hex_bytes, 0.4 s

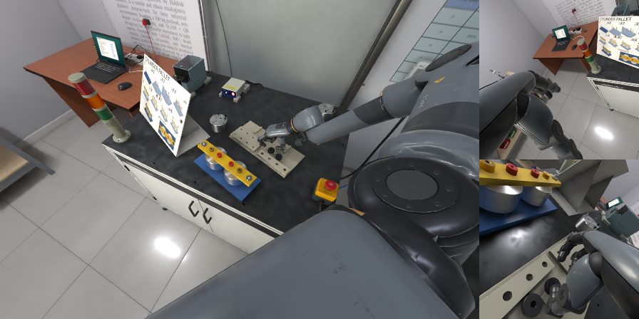R 138 616 511, -3 100 0, -91 -3 42, 24, tips 18 18 108, 26 74 109, 6 44 74, -13 40 66. L -525 122 74, 0 100 0, 48 0 -88, 96, tips 17 13 122, 29 -106 123, 6 -107 125, -18 -107 121. Base. Head -28 54. Camera 674, 0 81 58, 100 0 0

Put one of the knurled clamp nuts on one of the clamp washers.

7397E38C98057F2691BEE800800800800800800800800800800800800800800800800800800000800800800800800800800800800800800800800800800800800
